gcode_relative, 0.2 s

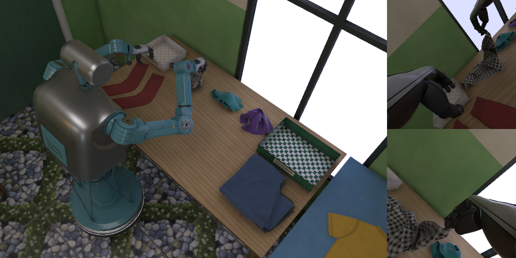R 687 -148 190, 30 1 -95, 95 2 30, 0, tips 13 61 115, 21 45 120, 3 54 123. L 553 129 182, 26 -5 -97, -95 17 -26, 45, tips 15 -17 124, 21 -77 125, 4 -77 125. Base. Camera -350 -991 1538, 44 37 -82, 67 -74 3

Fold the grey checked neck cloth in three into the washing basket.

T1 G91 G1 X-11.5 Y2.7 Z29.1 A0.0 B-2.8 C0.9 S0.0
T2 G91 G1 X0.0 Y0.0 Z0.0 A0.0 B0.0 C0.0 S44.5
